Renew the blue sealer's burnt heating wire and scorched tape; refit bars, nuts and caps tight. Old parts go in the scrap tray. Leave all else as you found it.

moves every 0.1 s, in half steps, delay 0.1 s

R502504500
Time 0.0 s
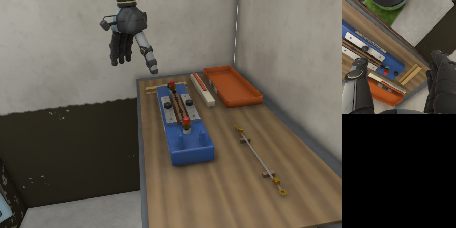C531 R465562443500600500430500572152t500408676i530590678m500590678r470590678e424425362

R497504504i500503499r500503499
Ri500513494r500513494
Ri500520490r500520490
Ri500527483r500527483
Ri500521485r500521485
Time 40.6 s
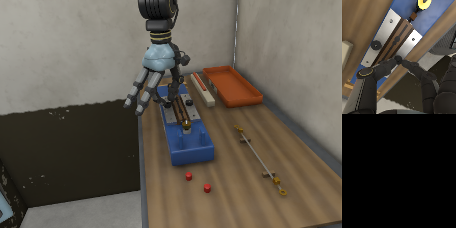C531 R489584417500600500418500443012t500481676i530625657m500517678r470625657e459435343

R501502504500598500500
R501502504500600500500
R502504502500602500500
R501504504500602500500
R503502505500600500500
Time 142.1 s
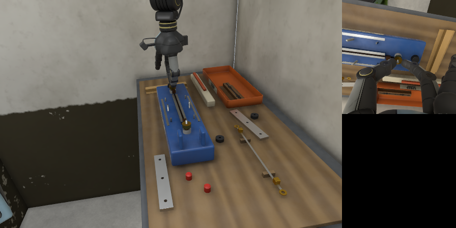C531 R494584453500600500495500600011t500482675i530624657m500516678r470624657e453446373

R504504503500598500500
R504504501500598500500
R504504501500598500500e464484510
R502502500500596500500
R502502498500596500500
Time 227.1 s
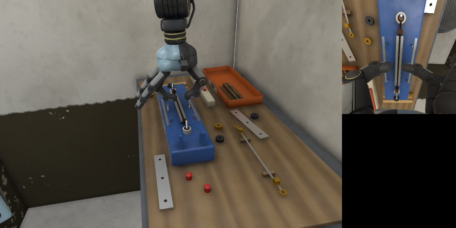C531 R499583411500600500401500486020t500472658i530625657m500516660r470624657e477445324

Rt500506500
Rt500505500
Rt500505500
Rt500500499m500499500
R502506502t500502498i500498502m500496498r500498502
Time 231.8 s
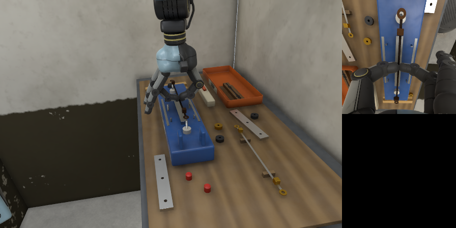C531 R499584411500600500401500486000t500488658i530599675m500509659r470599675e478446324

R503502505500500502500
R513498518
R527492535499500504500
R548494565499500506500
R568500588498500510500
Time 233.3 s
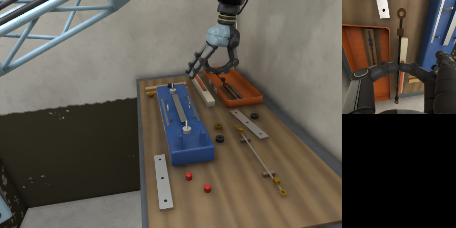C531 R537583461481598498403481485000t500488658i530599675m500509659r470599675e495496368

R535516548500500502500
R523534534
R515538517
R509522508
hold
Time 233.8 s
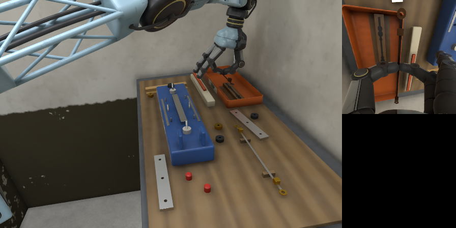C531 R543588469479598498403479485000t500488658i530599675m500509659r470599675e492509379

hold
hold
hold
hold
R505504505
hold
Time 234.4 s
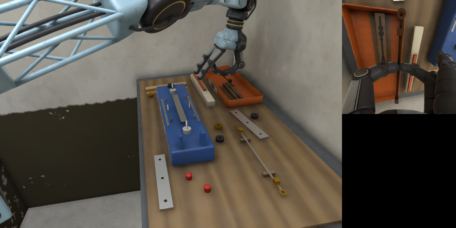C531 R543588469480598498403480485000t500488658i530599675m500509659r470599675e492509379

hold
hold
R504520503
R503540505
R503556505
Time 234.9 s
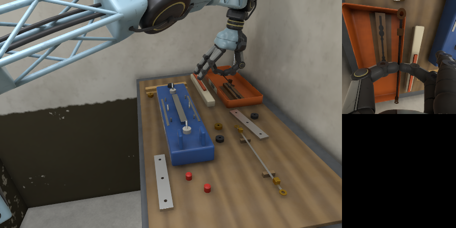C531 R544591469480598498403480485000t500488658i530599675m500509659r470599675e492511379

R504558503
R502548502
R504534503
hold
R503508505
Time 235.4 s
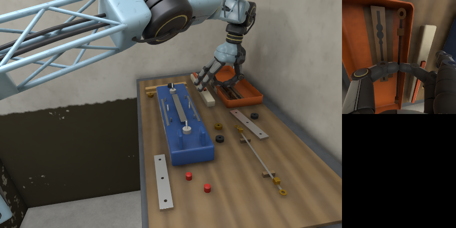C531 R544602469480598498403480485000t500488658i530599675m500509659r470599675e493516380

hold
hold
R502504502t500504498m500493497
Rt500501499m500498499
Rt500499500m500501500
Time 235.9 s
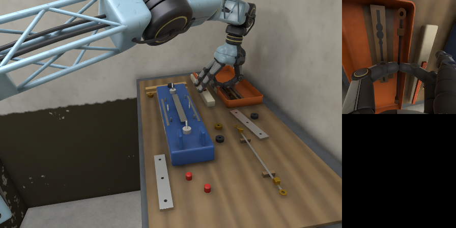C531 R543602469480598498403480485000t500488658i530599675m500509660r470599675e493515380

hold
Rt500497500i500510494m500504500r500510494
Rt500494500i500515491m500507500r500515491
Ri500515490r500515490
Ri500512491r500512491
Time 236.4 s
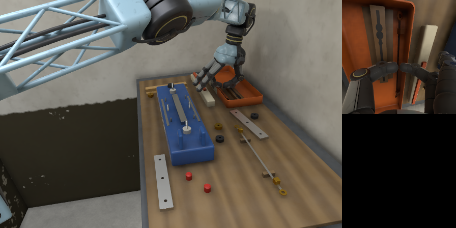C531 R543602469480598498403480485007t500484658i530610669m500514660r470611668e493515380

Ri500510492r500509493
Ri500509493r500509493
Ri500506495r500506495
Ri500503497
R504502503
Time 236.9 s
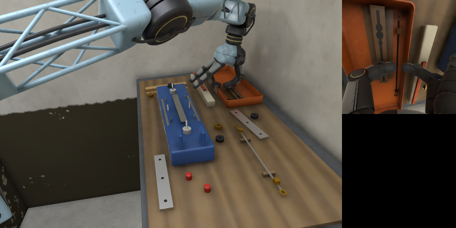C531 R543602469480598498403480485012t500481657i530623658m500516660r470623658e493515380

R504494503
R503484505
R503480505
R503482505
R504490503
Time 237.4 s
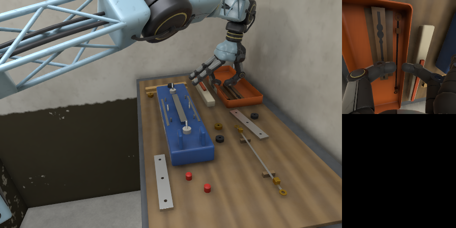C531 R544598469480598498403480485012t500481657i530624657m500517660r470624657e492513380

hold
hold
hold
R502482502
R502454500e505460481
R504424490e507438469
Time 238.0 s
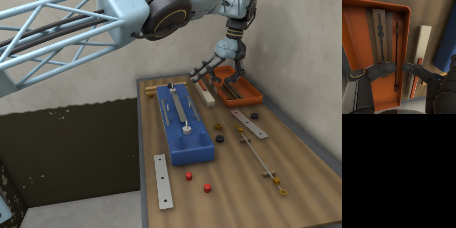C531 R544594469480598498403480485012t500481658i530624657m500517660r470624657e492511379

R506414477e510422453
R507438448500500498500
R507478422499500496500
R510500402501500496500
R510502390501500496500
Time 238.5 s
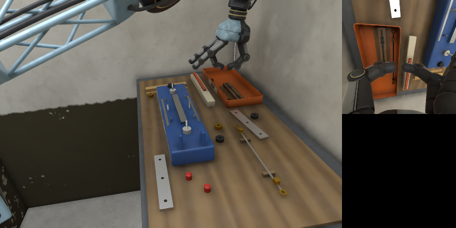C531 R544579456483598498403483485012t500481658i530624657m500517660r470624657e497492360

R510502380501500496500
R510502378501500496500e505422373
R508502378501500494500e498426378
R508502380501500494500e491432385
R507502382501500496500
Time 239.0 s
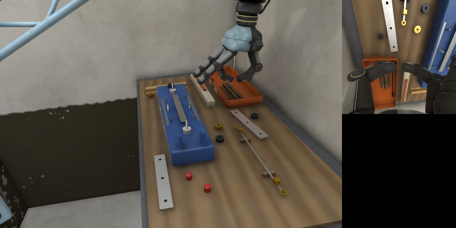C531 R546579424489599499402489485012t500481658i530624657m500517660r470624657e498474330

R510504380499500496500
R510504378499500496500
R510502380501500494500
R510502380501500494500
R508502380501500494500e461454404
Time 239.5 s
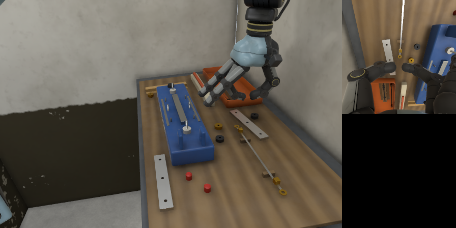C531 R548579391495600500401495485012t500481658i530624657m500517660r470624657e491461306

R508506380499500496500e461460406
R510510380499500496500
R508532402501500496500
R506570442
R504592478
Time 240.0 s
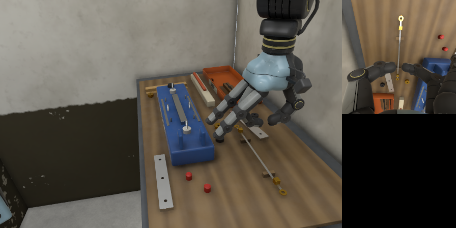C531 R549583362500600501401500485012t500481658i530624657m500517660r470624657e486457288

R502580498498500500500
R500548502
R500520502
hold
hold
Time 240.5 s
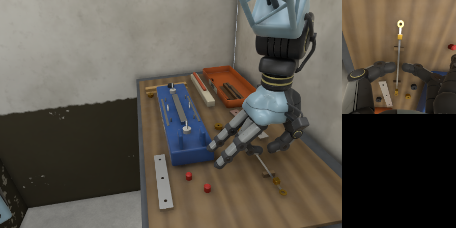C531 R549597360500600500401500485012t500481658i530624657m500517660r470624657e490462290

hold
hold
hold
R500502502
hold
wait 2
